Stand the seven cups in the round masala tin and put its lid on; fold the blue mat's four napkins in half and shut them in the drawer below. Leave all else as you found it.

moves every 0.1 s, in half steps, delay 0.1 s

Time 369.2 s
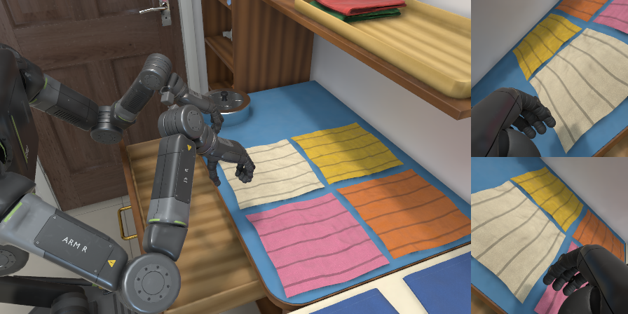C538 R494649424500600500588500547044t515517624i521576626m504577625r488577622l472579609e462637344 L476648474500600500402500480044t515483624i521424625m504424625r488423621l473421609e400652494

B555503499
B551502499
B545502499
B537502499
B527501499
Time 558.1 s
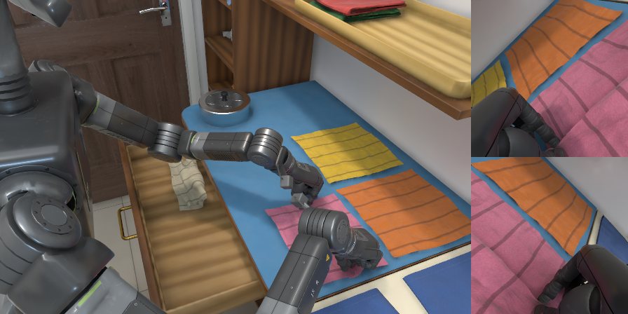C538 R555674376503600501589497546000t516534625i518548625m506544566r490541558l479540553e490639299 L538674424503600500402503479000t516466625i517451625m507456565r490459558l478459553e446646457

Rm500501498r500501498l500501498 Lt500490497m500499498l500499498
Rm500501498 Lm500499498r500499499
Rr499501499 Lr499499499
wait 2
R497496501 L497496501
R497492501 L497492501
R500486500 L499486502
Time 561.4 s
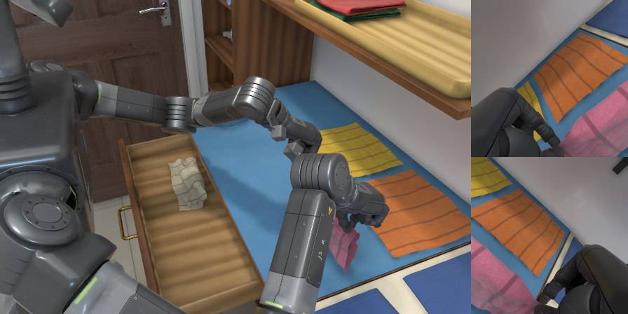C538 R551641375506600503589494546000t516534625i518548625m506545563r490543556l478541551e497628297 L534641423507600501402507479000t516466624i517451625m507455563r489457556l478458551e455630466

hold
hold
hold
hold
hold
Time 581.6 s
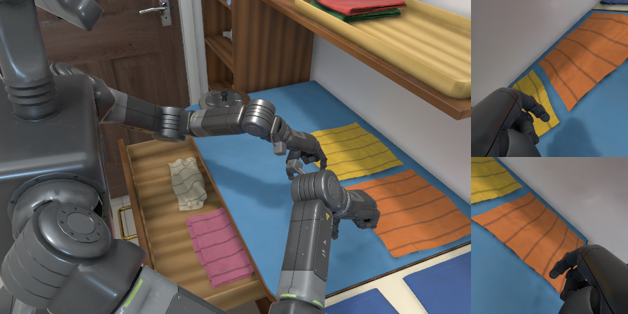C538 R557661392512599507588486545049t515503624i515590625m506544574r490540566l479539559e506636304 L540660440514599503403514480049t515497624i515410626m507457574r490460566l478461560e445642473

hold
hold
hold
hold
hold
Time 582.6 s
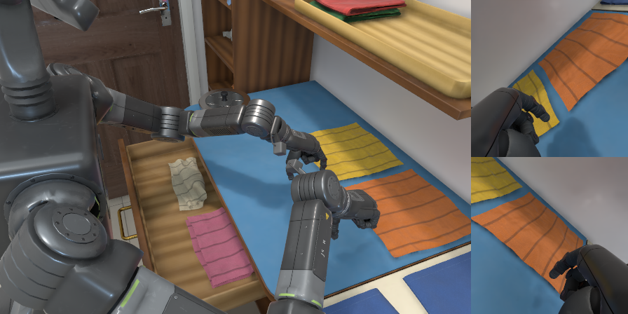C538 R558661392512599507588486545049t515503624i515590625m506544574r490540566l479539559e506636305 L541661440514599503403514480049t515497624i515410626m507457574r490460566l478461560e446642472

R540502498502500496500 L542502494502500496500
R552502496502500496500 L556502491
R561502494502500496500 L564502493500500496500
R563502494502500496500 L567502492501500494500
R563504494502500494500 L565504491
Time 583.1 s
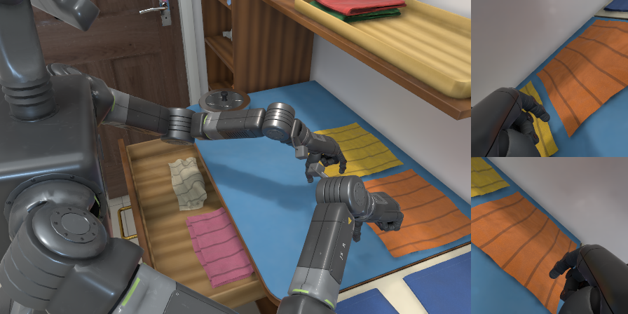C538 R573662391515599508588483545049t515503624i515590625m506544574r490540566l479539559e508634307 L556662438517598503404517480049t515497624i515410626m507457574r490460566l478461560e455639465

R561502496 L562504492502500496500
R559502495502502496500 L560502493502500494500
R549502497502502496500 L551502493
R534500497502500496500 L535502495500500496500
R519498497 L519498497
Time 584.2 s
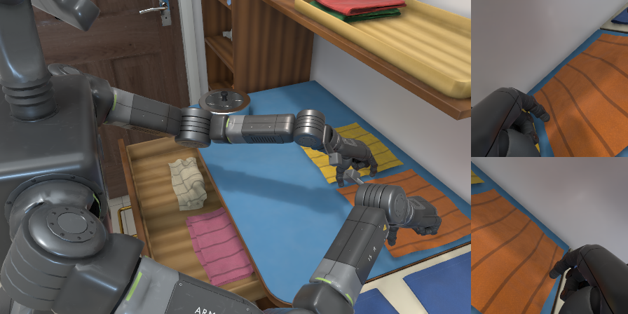C538 R589664390518598510587480544049t515503624i515590625m506544574r490540566l479539559e510631312 L572664436521598504404521480049t515497624i515410626m507457574r490460566l478461560e465634456

R508510506 L508510506
R513514510499500497500 L514516508
R515518511 L516520509
R515520511 L515520511
R512518507 L511518509
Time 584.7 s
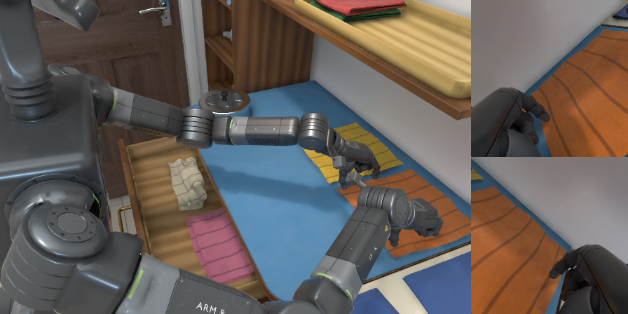C538 R592668392519598509587479544049t515503624i515590625m506544574r490540566l479539559e511631317 L576668438520598504404521480049t515497624i515410626m507457574r490460566l478461560e467633453

R507512505 L507514505
R501510503 L503510503
R500508500 L499508502
R498508499 L497508501
R496506498 L496508498
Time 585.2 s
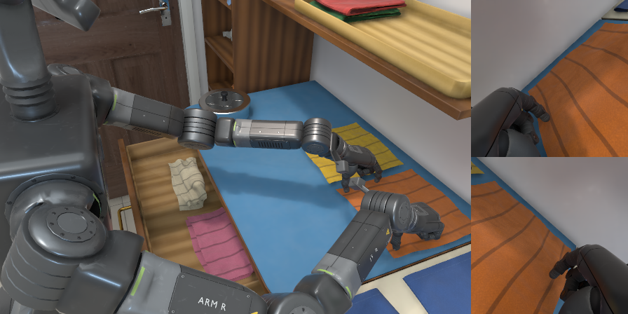C538 R594672393519598509587479544049t515503624i515590625m506544574r490540566l479539559e510632319 L578672439521598504404521480049t515497624i515410626m507457574r490460566l478461560e467633452

R494504498 L494504499
R493502497 L490504498
R486502496e500500489 L486504496
R479500493t500498501 L478504495
R472500490 L471504492t502505500e482514516
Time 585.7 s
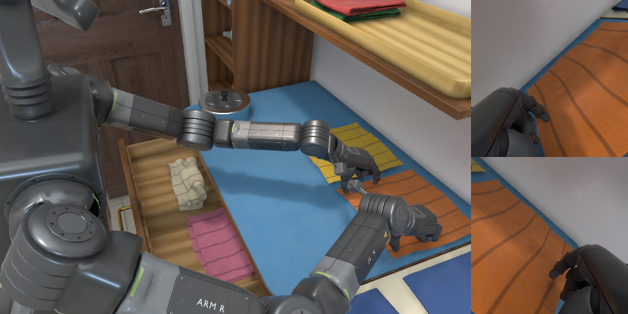C538 R592673392519598509587479544046t515506624i515590625m506544574r490540566l479539559e510632316 L576672438521598504404521480044t514492625i515410626m507457574r490460566l478461560e466635453

R467500490t500496500 L465504490
R462502488t500495500 L460504487t502508500
R454502485t500494499 L454504485t501509499
R449502482t501494499 L448504484t501509499
R445502481t501493499 L444504483t501510499
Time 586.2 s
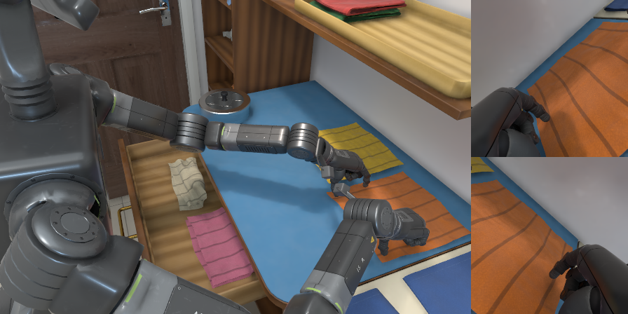C538 R583673389519598509587479544046t515506625i515590625m506544574r490540566l479539559e506636308 L567672435521598504404521480045t515493625i515410626m507457574r490460566l478461560e459640458

R445502481t501493499 L444504483t501509499
R447502482 L445504481t501509499
R447502482t500493500 L445504481t500509499
R445502481 L445504481e470518515
R447502482 L444504483
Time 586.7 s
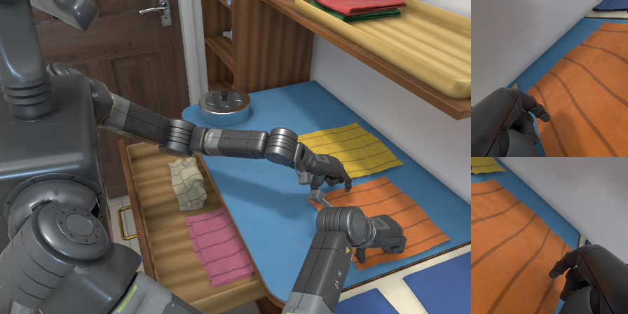C538 R569672384519598509587478544049t515503624i515590625m506544574r490540566l479539559e501640298 L553672430521598504404521480049t516497624i515410626m507457574r490460566l478461560e450646461

R446504483e484506467 L444504483
R445504481t501495499 L444504483
R445504481 L445504481t500506499
R451504483 L451504483
R460504487 L460504487
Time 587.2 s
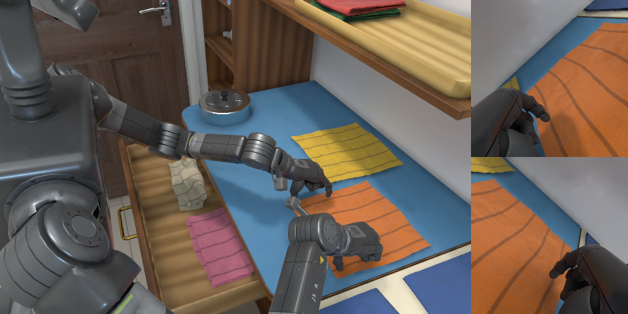C538 R556672379519598509587479544048t515504624i515590625m506544574r490540566l479539559e496642290 L540672426521598504404521480049t515498624i515410626m507457574r490460566l478461560e443651464

R471504492 L471504492
hold
Lt501505500
Rt501493499 Lt501504500
hold
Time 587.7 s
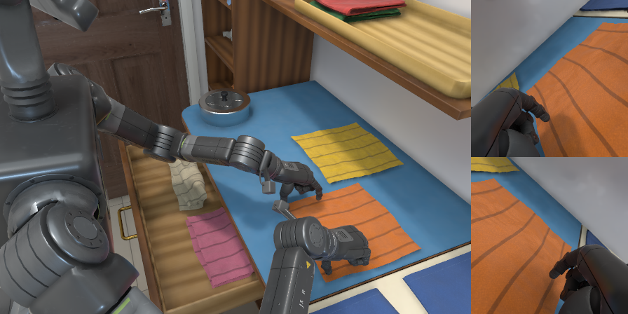C538 R552673378519598509587479544048t515504624i515590625m506544574r490540566l479539559e495642288 L536672424521598504404521480049t515498624i515410626m507457574r490460566l478461560e441652464

R496500500 L496502500t501503499
R496496500 L497496501
R497488501 L500488500
R504476502t501497500 L504476502t500501500
R514470504498500504500t500503501 L511470505498500504500t499498501
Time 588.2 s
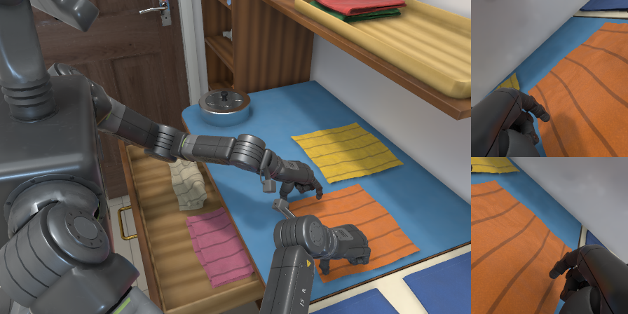C538 R552670378519598509587479544055t516497623i515590625m506544574r490540566l479539559e496641289 L536670424520598504404521480052t516500623i515410626m507457574r490460566l478461560e442651464

R525472508496500509500t500505501 L522472509499500508500t499497501
R535476510493500512500t499505501 L533478514498500514500e545468497
R541480511491500516500 L541482515497500518500t500498500e551462493
R539484510491500516500 L539484515497500518500
R528486510495500511500t500501500 L528486510496500514500
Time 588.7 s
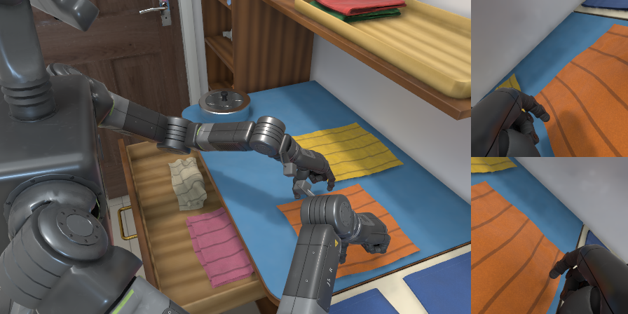C538 R561665380507600503589493545049t515503625i515590625m506544574r490540566l479539559e504636297 L545665428507600502402507480048t515497624i515410626m507457574r490460566l478461560e453643462

R517490505497500507500 L515490506
L503494503499500502500
L499496502
hold
hold
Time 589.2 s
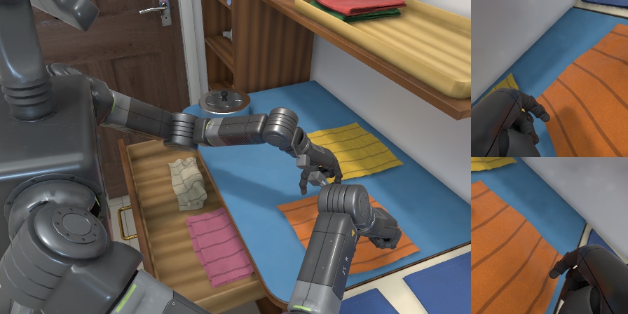C538 R563664381503600501589496545049t515503625i515590625m506544574r490540566l479539559e506634300 L547664428504600501402504480048t515497624i515410626m507457574r490460566l478461560e456641461

hold
hold
L496500500
hold
L497498503
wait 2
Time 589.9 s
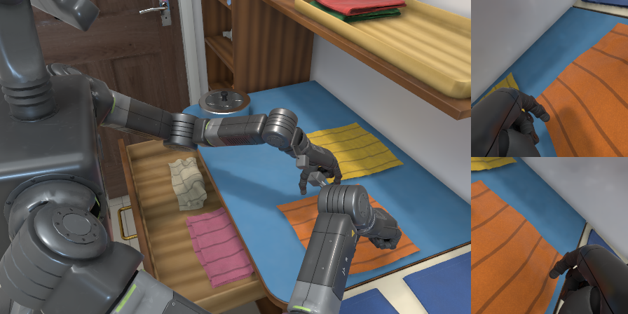C538 R563664381503600501589496545049t515503625i515590625m506544574r490540566l479539559e506634300 L547664429504600501402504480048t515497624i515410626m507457574r490460566l478461560e456641462

R503502503 L502504501
R507510503 L508512501
R515520506 L515522504499500502500
R520528509499500502500 L521526507
R518528508 L519526506499500502500
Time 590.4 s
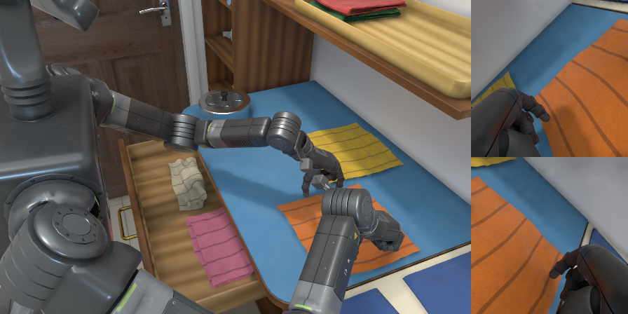C538 R567669382502600501589497545049t515503625i515590625m506544574r490540566l479539559e506635302 L550669430503600500402503480048t515497624i515410626m507457574r490460566l478461560e457641460

R515524506 L514524504
R506518502500500500500 L508516501500500500500
R499510502 L500512500
R498506499 L497508501
R500506500 L497508501
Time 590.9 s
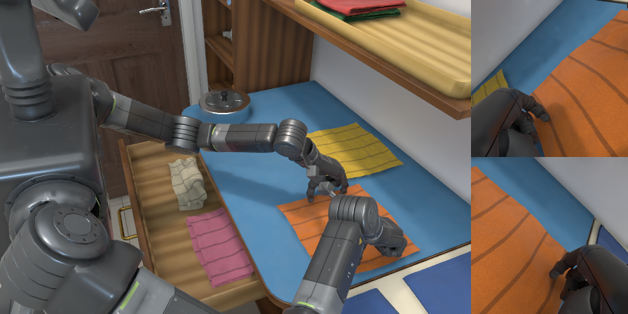C538 R569674382502600501589498545049t515503625i515590625m506544574r490540566l479539559e505636304 L552674430502600500402502480048t515497624i515410626m507457574r490460566l478461560e457642458

R500506500 L499504502
L497502501
R497500501 L497500501
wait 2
R500500500t500502500i500497500 L502500501t500496501i500501500
R502500501t500507500i500491500 L504500502t500490500i500507499
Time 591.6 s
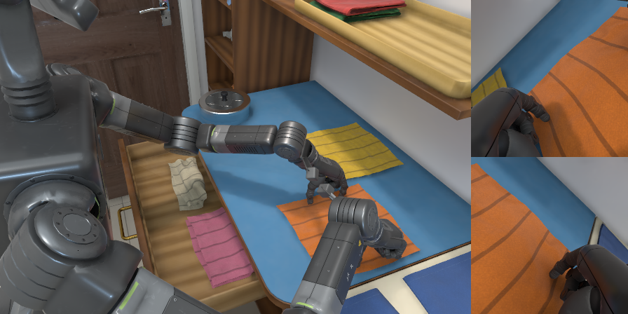C538 R569675383502600501589498545049t515503625i515590625m506544574r490540566l479539559e505637304 L552675430502600500402502480048t515497624i515410626m507457574r490460566l478461560e457642458

R504500502t500511500i500488500 L503500503t500487500i500510499
R506498502i500488500 L505500504t500488500i500511500
R507500503t500511500i500488500 L507500503t500488500i500512500
R507500503t500510500i500488500 L507500503t500501500i500512500
R506500502t500499500i500488500 L506500502i500512500
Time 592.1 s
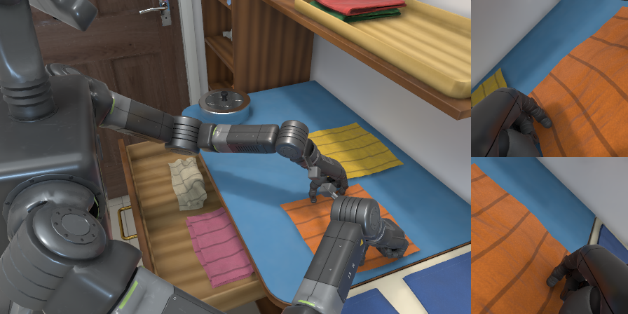C538 R570675383502600501589498545033t515510625i515573625m506544574r490540566l479539559e506636305 L554675431501600500402501480033t515489624i515425625m507457574r490460566l478461560e458641458

R506500502i500488500 L506502502i500511500
R504500502501500498500t501510499i501492498m500500499r500500499 L504500502501500498500t500498500i500504500
R504500502t500503500i500498500m500499500r500500499 L504500502t501480498i502512496m500500499r500500498l501500498
R504500502t500509500i500499500 L504500502t502463493i505525489m500500497r500500497l501500497
R505500504501500498500t500508499i500497499 L505500504t503455488i506532484
